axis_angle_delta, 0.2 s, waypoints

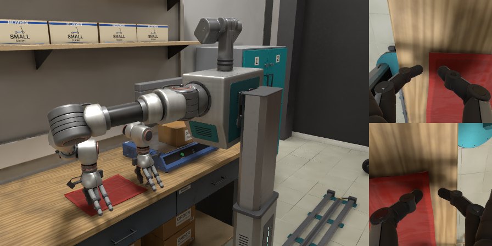R 368 153 56, 0 0 -100, -99 16 -1, 23, tips 0 -21 144, 23 98 133, 0 19 146, -23 102 130. L 408 413 55, 0 0 -100, 99 -16 0, 22, tips 0 20 145, 23 -103 129, 0 -19 146, -23 -102 129. Base. Camera -530 1085 706, 56 -78 -27, -81 -58 0

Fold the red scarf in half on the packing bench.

right position: 0.7 -0.2 -1.2; rotation: 0.27 -0.78 0.57 0.3; gripper: 2.3; thumb: 0.0 0.0 0.0; index: 0.0 0.5 -0.5; middle: 0.0 0.0 0.0; ring: 0.0 0.0 0.0
left position: 0.5 -0.2 -1.2; rotation: 0.41 -0.91 0.11 0.2; gripper: 2.2; thumb: 0.0 0.0 0.0; index: 0.0 0.0 0.0; middle: 0.0 -0.1 0.0; ring: 0.0 0.0 -0.1
base: 0.0 -0.1 0.0
